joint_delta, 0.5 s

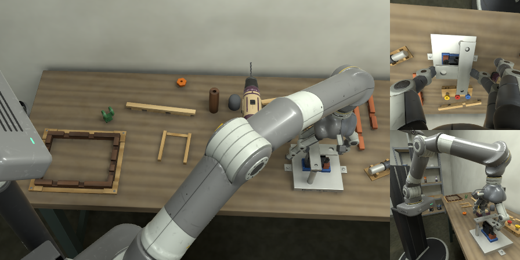R joints 8 37 7 75 -27 84 -161, 695 -29 119, -3 3 -100, -71 70 4, 74, tips 0 -54 176, 30 95 176, 0 44 178, -30 95 176. Torso joints 688. Base. Camera -69 -349 1282, 38 43 -82, 74 -67 -1

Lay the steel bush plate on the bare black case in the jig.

R497509499501497494506485t500526496i500500500m500463490r500500500 B500500500
